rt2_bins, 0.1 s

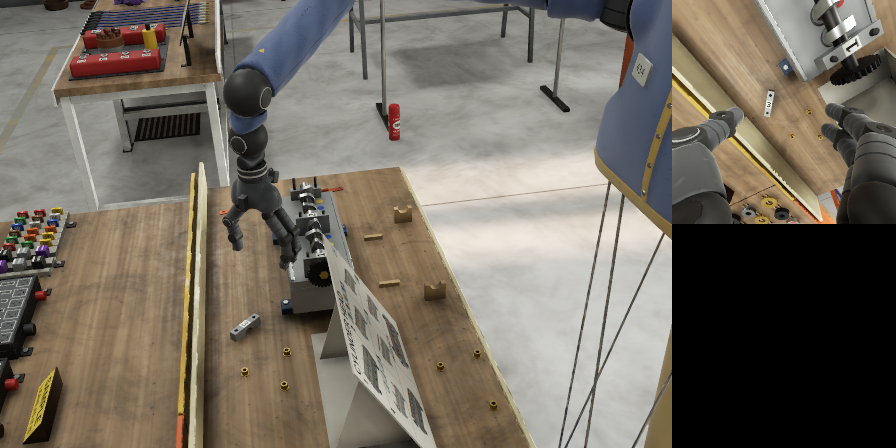R 850 -248 208, 0 0 -100, -77 63 0, 107, tips 0 -66 177, 15 64 179, -15 64 178. Base. Camera 873 1090 1081, -12 -84 -52, -98 17 -5

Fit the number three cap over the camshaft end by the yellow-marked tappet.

0 132 129 126 128 128 92 75 128 128 128 128 128 128 128 128 128 128 128 128
